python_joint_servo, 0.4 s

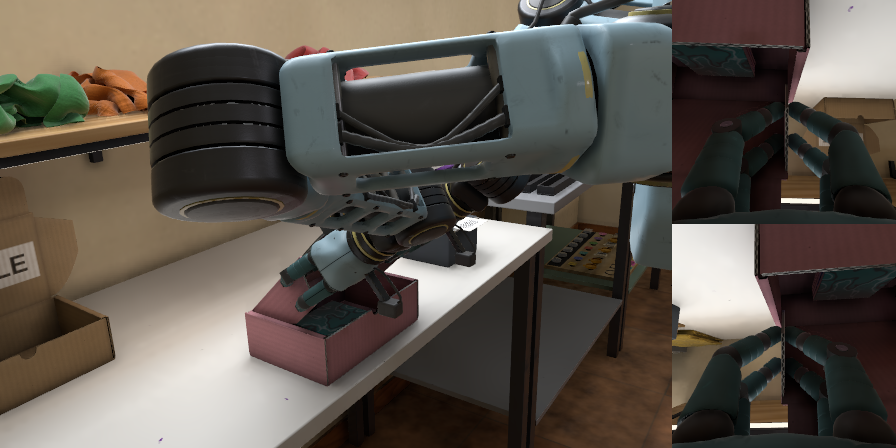R joints 106 19 -130 123 32 -77 39, 490 -64 122, 79 -2 -61, 5 100 4, 0, tips 19 -8 131, 19 6 130, -19 6 130, -19 -8 131. L joints 91 46 -118 131 17 -76 17, 492 134 123, 79 -1 -61, -1 100 -2, 1, tips 19 10 131, 19 -6 131, -19 -7 131, -19 11 131. Torso joints 697. Base. Camera 7 653 428, 60 -74 -30, -78 -62 -5
right.servo_j([1.850, 0.326, -2.260, 2.150, 0.550, -1.339, 0.683])
right.gripper.move(0.000)
right.move_thumb(0.019, -0.008, 0.131)
right.move_index(0.019, 0.006, 0.130)
right.move_middle(-0.019, 0.006, 0.130)
right.move_ring(-0.019, -0.008, 0.131)
left.servo_j([1.586, 0.800, -2.062, 2.283, 0.291, -1.323, 0.295])
left.gripper.move(0.001)
left.move_thumb(0.019, 0.010, 0.131)
left.move_index(0.019, -0.006, 0.131)
left.move_middle(-0.019, -0.007, 0.131)
left.move_ring(-0.019, 0.011, 0.131)
torso.move(0.697)
base.move(0.000, 0.000, 0.000)

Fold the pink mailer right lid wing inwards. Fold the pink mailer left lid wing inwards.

right.servo_j([1.845, 0.321, -2.262, 2.150, 0.537, -1.345, 0.690])
right.move_thumb(0.019, 0.003, 0.126)
right.move_index(0.019, -0.006, 0.124)
right.move_middle(-0.019, -0.006, 0.124)
right.move_ring(-0.019, 0.008, 0.124)
left.servo_j([1.605, 0.815, -2.059, 2.316, 0.324, -1.333, 0.260])
left.gripper.move(0.022)
left.move_thumb(0.019, 0.021, 0.130)
left.move_index(0.019, -0.018, 0.130)
left.move_middle(-0.019, -0.017, 0.131)
left.move_ring(-0.019, 0.019, 0.130)
